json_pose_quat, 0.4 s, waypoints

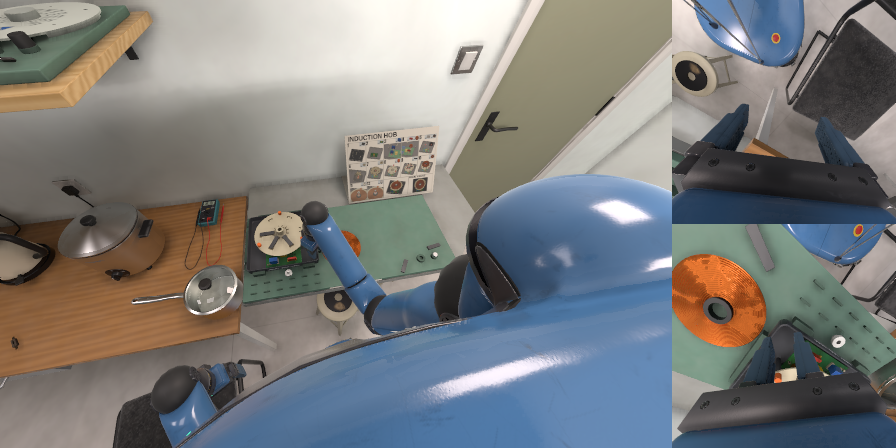R 467 -138 903, 5 5 -100, -50 86 2, 29. L 221 248 861, 0 0 -100, -20 98 0, 94. Base. Camera 94 -33 1620, 51 -26 -82, -45 -89 0
{"right": {"position": [0.467, -0.138, 0.903], "rotation": [0.028, -0.260, 0.965, 0.017], "gripper": 0.029}, "left": {"position": [0.221, 0.248, 0.861], "rotation": [0.002, 0.100, -0.995, 0.001], "gripper": 0.094}, "base": [0.000, 0.000, 0.000]}

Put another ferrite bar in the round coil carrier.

{"right": {"position": [0.372, -0.202, 0.878], "rotation": [0.055, -0.381, 0.922, 0.025]}}
